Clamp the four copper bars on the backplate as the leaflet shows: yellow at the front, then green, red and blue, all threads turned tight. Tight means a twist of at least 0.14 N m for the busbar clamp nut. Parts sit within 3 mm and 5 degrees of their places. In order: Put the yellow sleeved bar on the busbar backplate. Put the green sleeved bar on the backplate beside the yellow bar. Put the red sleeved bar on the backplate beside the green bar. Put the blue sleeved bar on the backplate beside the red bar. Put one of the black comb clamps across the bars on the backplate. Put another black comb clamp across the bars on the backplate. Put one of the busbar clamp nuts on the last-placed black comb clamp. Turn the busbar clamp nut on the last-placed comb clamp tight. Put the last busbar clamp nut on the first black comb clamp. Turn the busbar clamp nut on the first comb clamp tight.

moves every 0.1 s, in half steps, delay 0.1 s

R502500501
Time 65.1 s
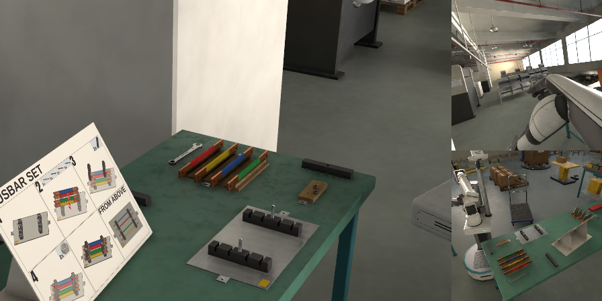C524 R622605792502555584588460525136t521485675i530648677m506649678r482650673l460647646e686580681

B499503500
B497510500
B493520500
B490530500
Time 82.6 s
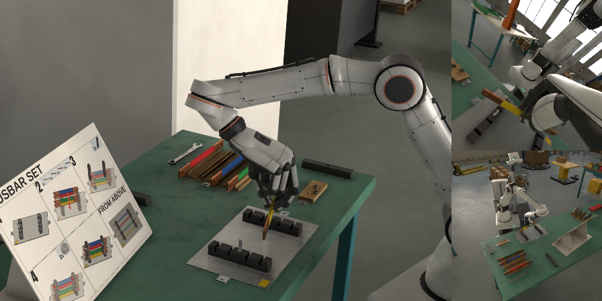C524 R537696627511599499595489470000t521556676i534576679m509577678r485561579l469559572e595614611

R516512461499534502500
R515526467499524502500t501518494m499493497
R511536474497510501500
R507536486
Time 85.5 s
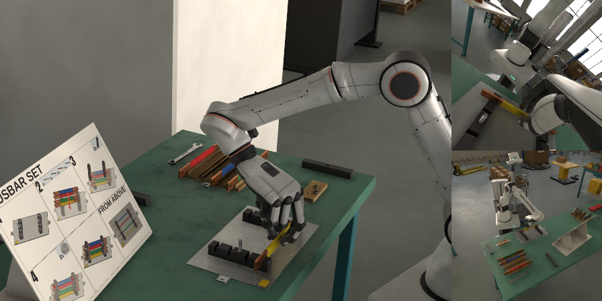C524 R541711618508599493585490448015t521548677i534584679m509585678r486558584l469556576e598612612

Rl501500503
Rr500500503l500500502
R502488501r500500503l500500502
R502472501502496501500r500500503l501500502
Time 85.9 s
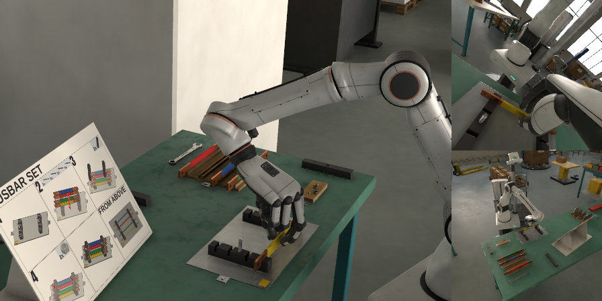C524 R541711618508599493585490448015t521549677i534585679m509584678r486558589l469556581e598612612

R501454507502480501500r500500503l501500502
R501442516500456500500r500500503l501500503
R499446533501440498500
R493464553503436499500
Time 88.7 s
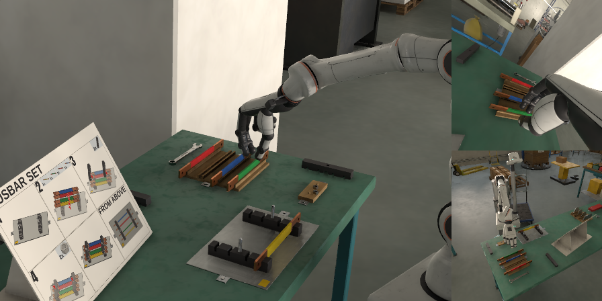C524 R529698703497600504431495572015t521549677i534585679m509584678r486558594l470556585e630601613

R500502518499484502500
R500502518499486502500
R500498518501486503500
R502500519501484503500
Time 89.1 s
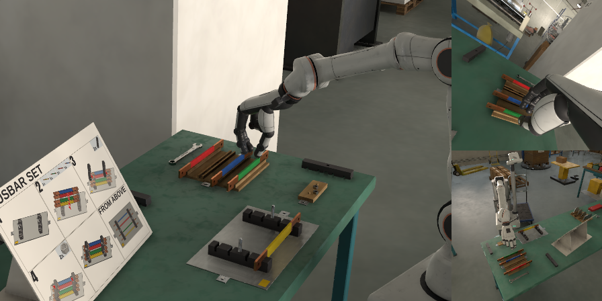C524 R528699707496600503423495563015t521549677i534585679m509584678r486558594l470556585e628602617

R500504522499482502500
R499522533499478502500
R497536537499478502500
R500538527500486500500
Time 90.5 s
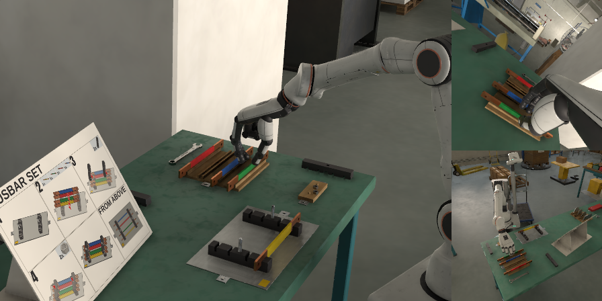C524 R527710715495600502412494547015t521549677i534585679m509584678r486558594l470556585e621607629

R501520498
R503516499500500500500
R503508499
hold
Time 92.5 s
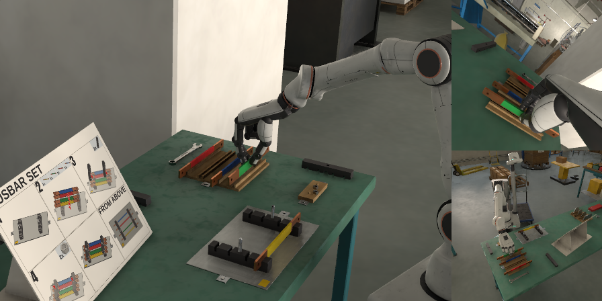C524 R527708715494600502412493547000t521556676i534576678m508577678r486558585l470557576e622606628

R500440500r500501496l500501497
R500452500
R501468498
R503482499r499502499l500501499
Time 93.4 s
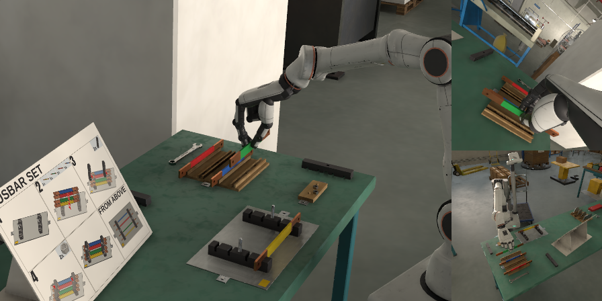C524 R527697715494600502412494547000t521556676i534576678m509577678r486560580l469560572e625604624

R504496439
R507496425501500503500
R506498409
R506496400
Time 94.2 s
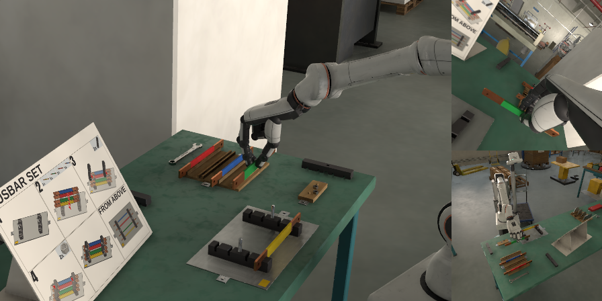C524 R529696678491600504413490548000t521556676i534576678m509577678r486560580l469560572e643599602

R506498395
R506496395497500501500
R505496397
R506496395497500501500
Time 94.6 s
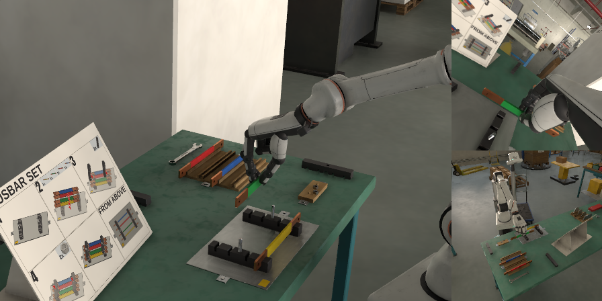C524 R531697658490599505413489548000t521556676i534576678m509577678r486560580l469560572e652600596

R506498395
R507500398497500501500
R505506406
R504514417
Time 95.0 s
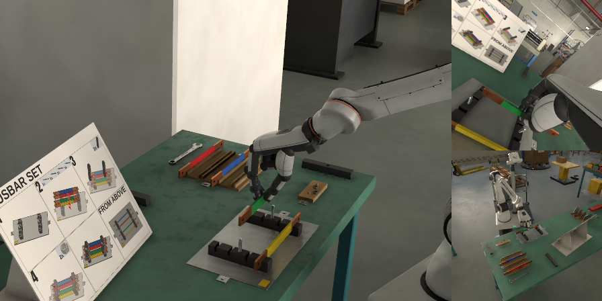C524 R532697636489599505414488549000t521556676i534576678m509577678r486560580l469560572e665602595

R503530441
R502542465
R501540485
R501530494
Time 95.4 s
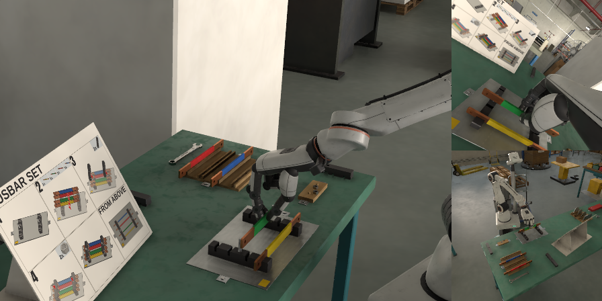C524 R533703623489599505414488549000t521556676i534576678m509577678r486560580l469560572e666602599

R501516498
hold
hold
hold
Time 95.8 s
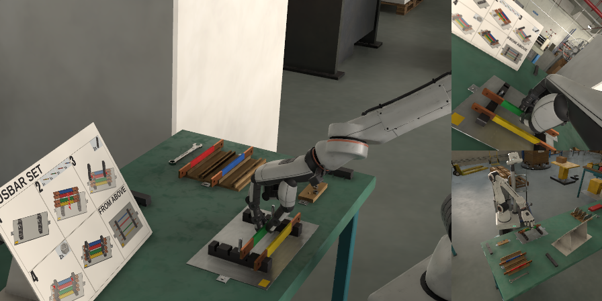C524 R533707622489599504414489549000t521556676i534576678m509577678r486560580l469560572e664602599

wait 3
R501498503
R500498504
hold
hold
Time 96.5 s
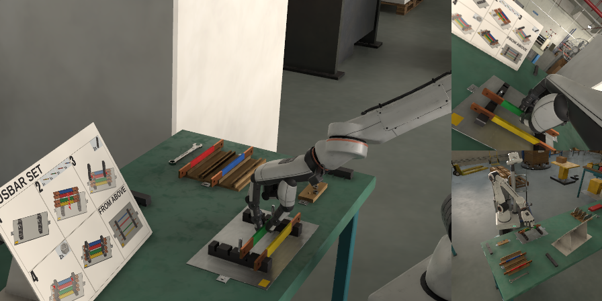C524 R533707622489599504414489549000t521556676i534576678m509577678r486560580l469560572e664602599

R502498501502500501500
hold
R504502500
R504508500
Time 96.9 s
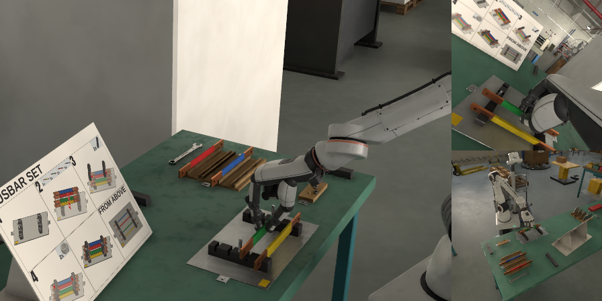C524 R533707622489599505414488549000t521556676i534576678m509577678r486560580l469560572e664602599

R504512502
R502514501
R502516501
R502516501
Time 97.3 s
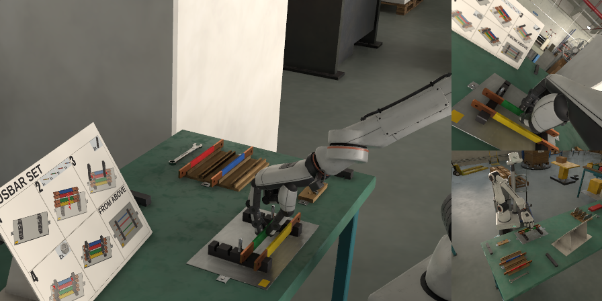C524 R533711622489599505414488549000t521556676i534576678m509577678r486560580l469560572e662601599

R502508501
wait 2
R502500501t501513496i498492497m499494498r500501499
Rt500504499i500497499m500498499r500500499
R502500501500502500500t500499500i500501500m500501500r500499500
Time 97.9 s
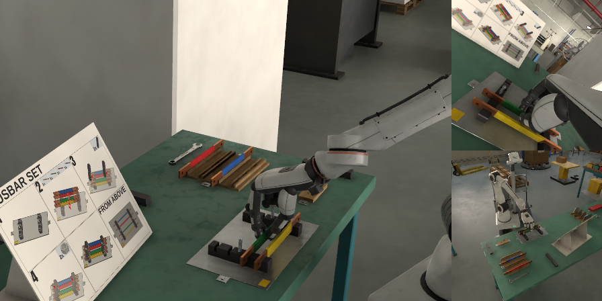C524 R533713622489599505414488549000t521556676i534576678m509577678r486561580l469560572e661601600

Rt500499500i500501500m500501500r500500501
Rt500498500i499502500m500502500
Rt500498500i500502500m500502500
Rt500495500i500507500m500506500r500499502l500499502
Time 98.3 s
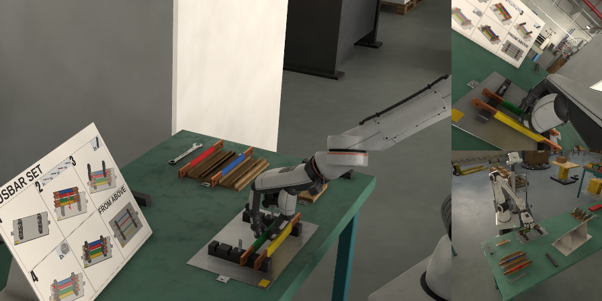C524 R534713622489599505414488550004t521553676i534578679m509579678r486560580l469560572e661601600

Rm500505500
Rr500497509l501497507
Ri500501500l501499504
Rt501496501r500499505l501498507
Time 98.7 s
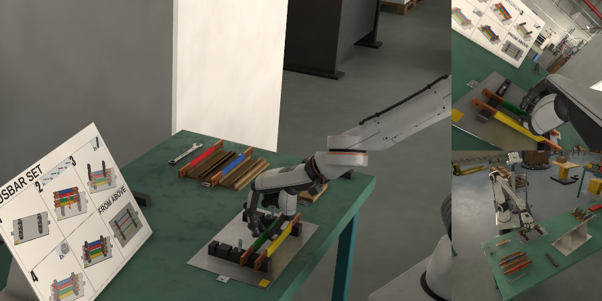C524 R533713622489599505414488550012t521551676i534585679m509585678r486558586l469557577e661601600

Ri500499499r500500503l501499506
R502496501t501495501r500500503l501498504
R502480501l500500502
R501462503t500496501r500500503l500500501
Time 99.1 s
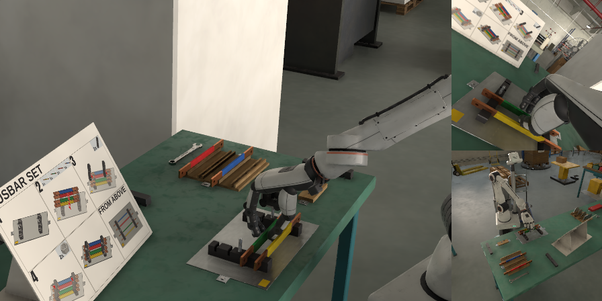C524 R533712622489599505414488550014t522549676i534584678m509585678r486557591l470555583e662601600

R496442516t500499501
R489436535t500502500
R478450570499498497500
R467474600
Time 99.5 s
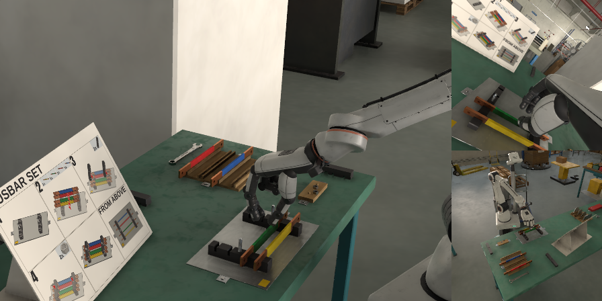C524 R532702626489599505414488550016t522547677i534584678m509585678r486557594l469555584e665602598

R461490615
R462496618
R461498620502500501500
R462498622503500499500
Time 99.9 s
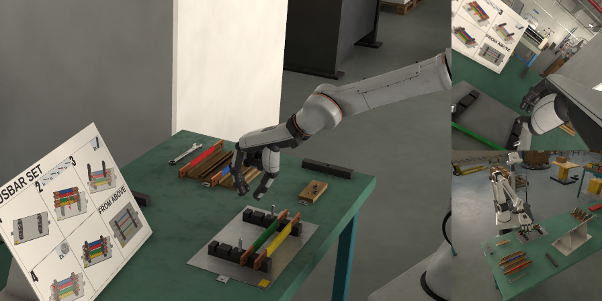C524 R522698652491600503413491548015t522548677i534584678m509585678r486557594l469555584e645599600

R462500622
R463500620
R463500620502500501500
R464498619
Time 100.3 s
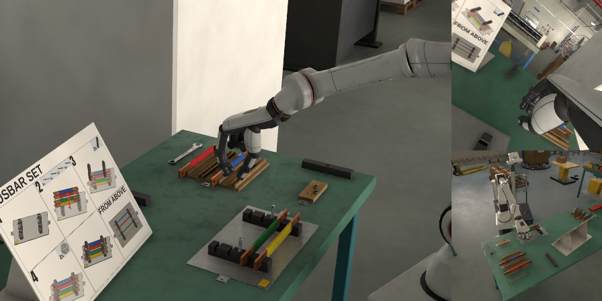C524 R514698674492600502413492548015t522548677i534584678m509585678r486557594l469555584e632600609

R461500620503500499500
R461500620
R462500618
R463498616
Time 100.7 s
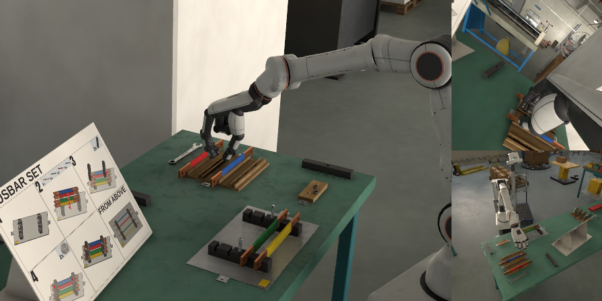C524 R504698704494600502412494547015t522548677i534584678m509585678r486557594l469555584e613609628

R464500610504500502500
R466506602503500499500
R474522581
R483538556
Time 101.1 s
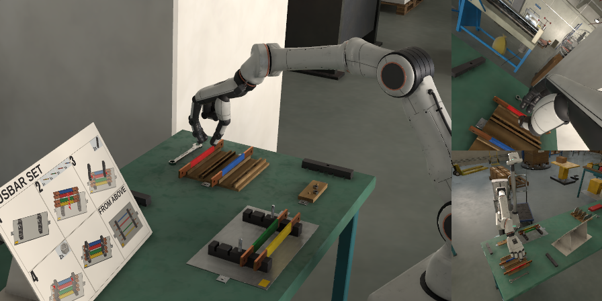C524 R496698725495600501412495547015t522548677i534584678m509585678r486557594l469555584e604619641

R490540529m500499500
R496532512
R500518500
R501506498
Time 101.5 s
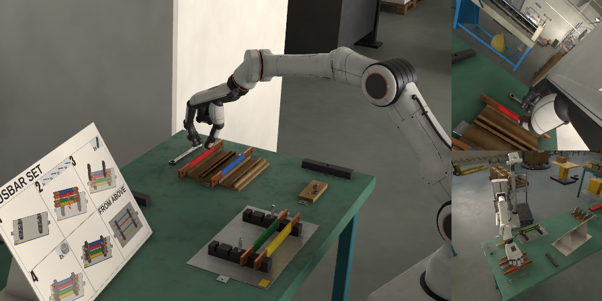C524 R494707733494600502412494547014t522548677i534584678m509584678r486557594l469555584e599626647

hold
hold
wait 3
R504498497
hold
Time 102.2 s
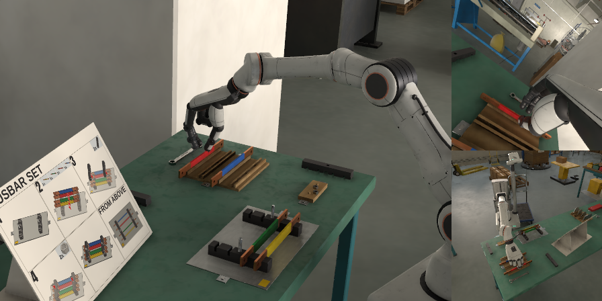C524 R493707733494600503412493547014t522548677i534584678m509584678r486557594l469555584e599626647

hold
hold
R501510498
R501520498
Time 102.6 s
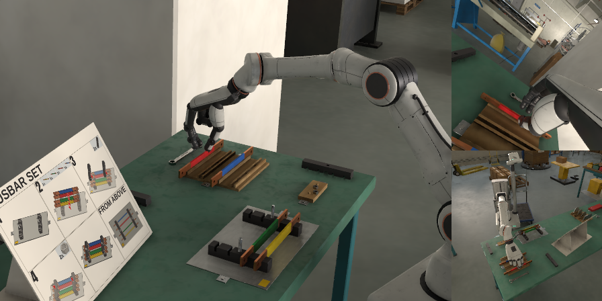C524 R494708733494600503412493547014t522548677i534584678m509584678r486557594l469555584e599626647

R501526498
R503522499500500500500
R503518499
R503516499
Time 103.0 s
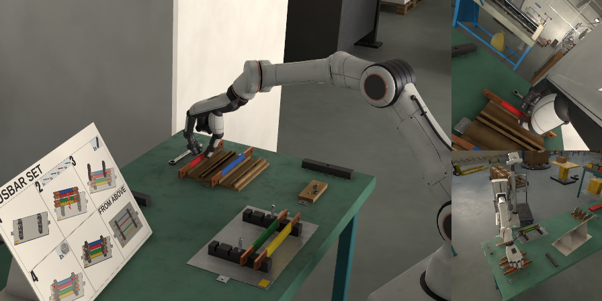C524 R493713733494600503412494547014t522548677i534584678m509584678r486557594l469555584e599627647

hold
R503502499
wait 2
Rt499503500i500498501m500496500
Rt499505500i500496501m500494500
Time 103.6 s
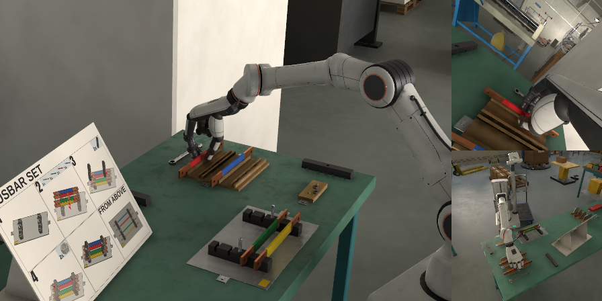C524 R494715733494600503412494547014t522548677i534584678m509584678r486557594l469555584e598627648

Rt500505500i500495500m500494500
Rt500505500i500493500m500494500
Rt500499500i500493499m500498499
Rt500501499i500499499m500497498
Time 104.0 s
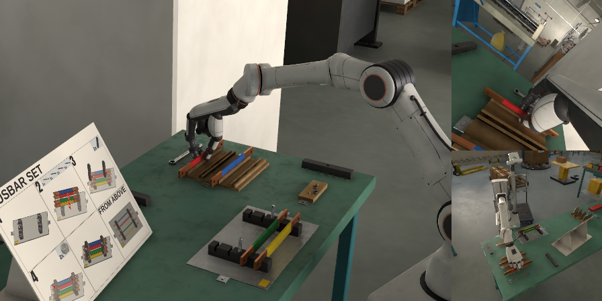C524 R493715733494600503412494547004t521554677i534578679m509579680r486557594l469555584e598627648

Rt501508497i499497498m499494497r500500498l501500499
Rt502517495i498496498m499491496r500500496l501501496
Rt502519494i498491497m499489495r500500496
Rr500500496l501501496
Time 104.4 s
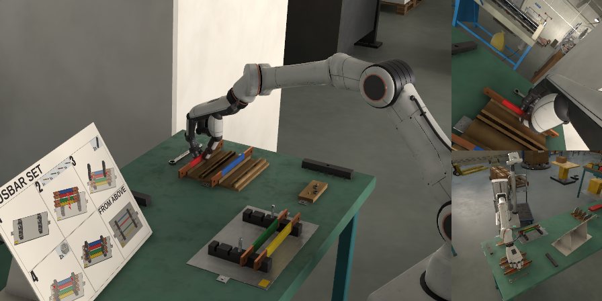C524 R493715733494600503412494547001t521556676i534578678m509579679r486557592l470556583e598627648

Rt501515495i498489496m499488495r500500496l501501497
Rr500500496l501501497
Rm499488494r500501496l500501497
R504498497r500501496l500500497
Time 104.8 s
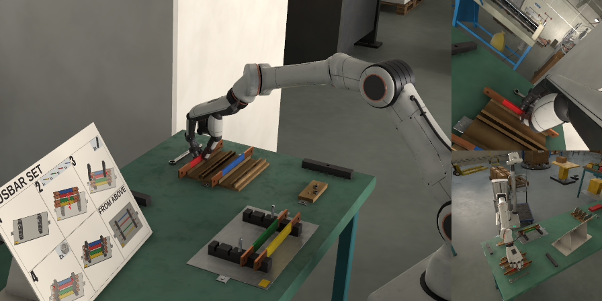C524 R493715733494600503412493547000t521557676i534577678m509578679r486557587l470557578e598627648

R503486499r499501496l500501497
R503472499
R503452499r499501497l500501497
R503440499
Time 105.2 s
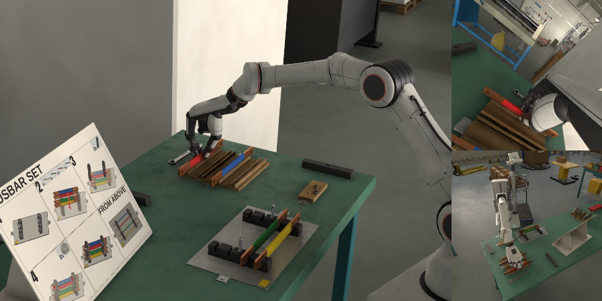C524 R493712733494600503412494547000t521556676i534577678m509577678r486558582l469558574e599626647

R503436499i498491496m499491495r500502498l500501498
R503440499
R502452501
R503468499r500502499
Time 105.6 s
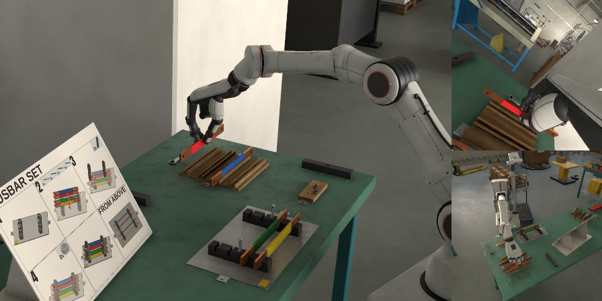C524 R494701733494600503412494547000t521556676i534577678m509577678r486560580l469559572e600625646

R503482499
hold
hold
hold
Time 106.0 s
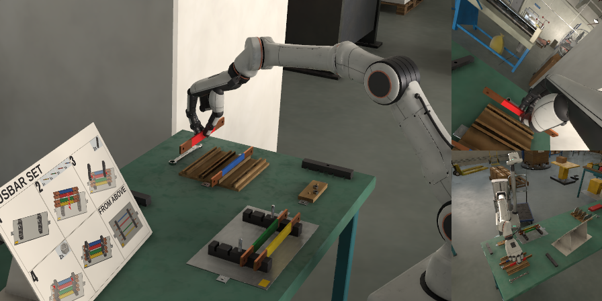C524 R494697733494600503412494547000t521556676i534577678m509577678r486561579l469560572e600625646

R506496480
R511496461
R518494439
R523496424
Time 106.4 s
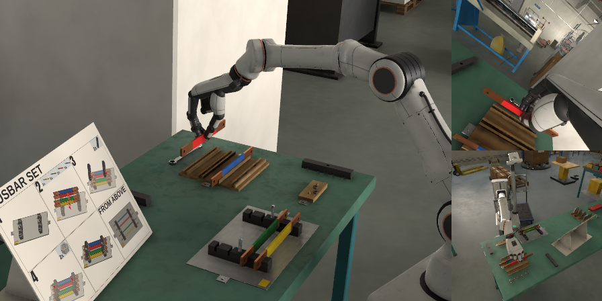C524 R495697727494600503412493547000t521556676i534577678m509577678r486561579l469560572e602621643

R527496408
R529496400
R530498396
R530498396
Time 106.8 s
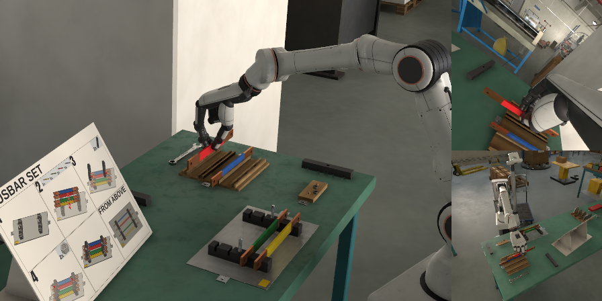C524 R502697704493600504412493547000t521556676i534577678m509577678r486561579l469560572e614608626

R529496396498500499500
R529496396
R530498396
R530498396
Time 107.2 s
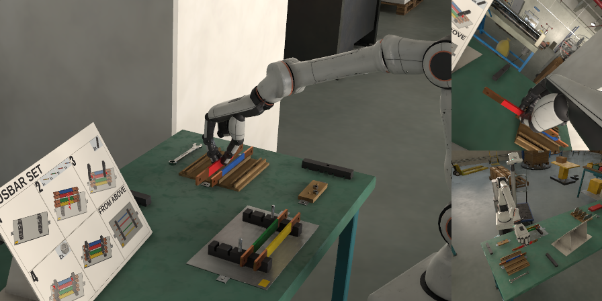C524 R507697684493600504412492548000t521556676i534577678m509577678r486561579l469560572e623603616

R528496397
R529496396498500499500
R529496396
R529496396
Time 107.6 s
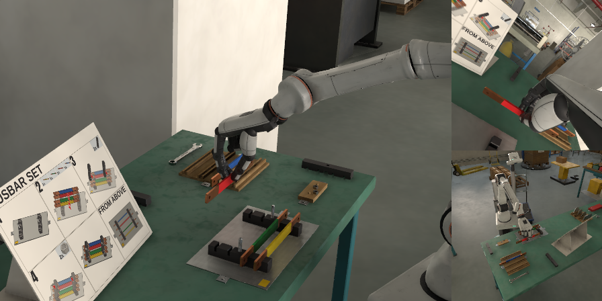C524 R515697659493600504413491548000t521556676i534577678m509577678r486561579l469560572e639599603

R529498396
R528498397
R527504404499500497500
R523512415
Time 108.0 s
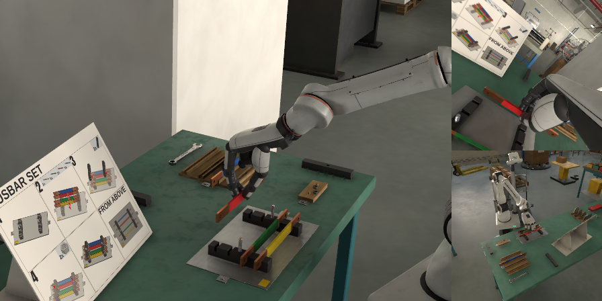C524 R521697637493600505413491548000t521556676i534577678m509577678r486561579l469560572e651600599

R518528439498500499500
R510540463
R504542484
R501532494
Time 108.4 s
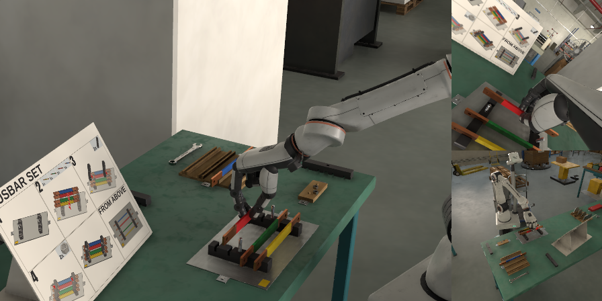C524 R524705627493600505413491548000t521556676i534577678m509577678r486561579l469560572e652600600

R501516498
hold
hold
Rt501517494m500492496
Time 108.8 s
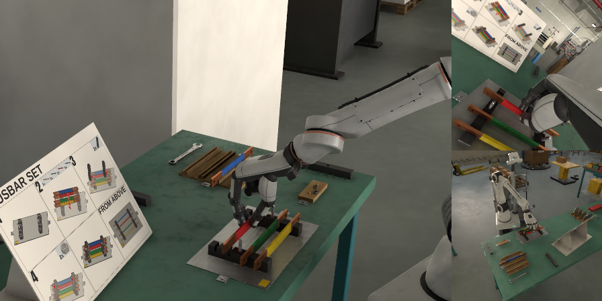C524 R524708627493600505413492548000t521556676i534577678m509577678r486561579l469560572e651600600

hold
hold
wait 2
R503498504
hold
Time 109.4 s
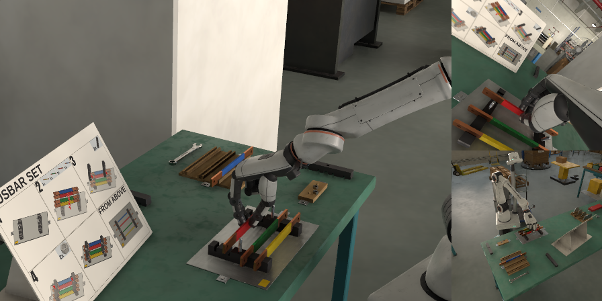C524 R524708627493600505413492548000t521556676i534577678m510577678r486561579l469560572e651600600

hold
hold
R502502501499500497500
R502508501497502496500
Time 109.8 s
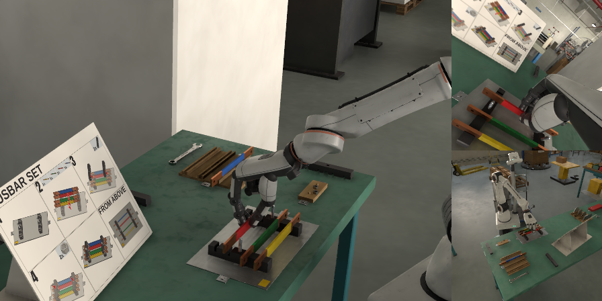C524 R524708627493600505413492548000t521556676i534577678m510577678r486561579l469560572e651600600

R502512501
R502512501
R503514499
R503512499
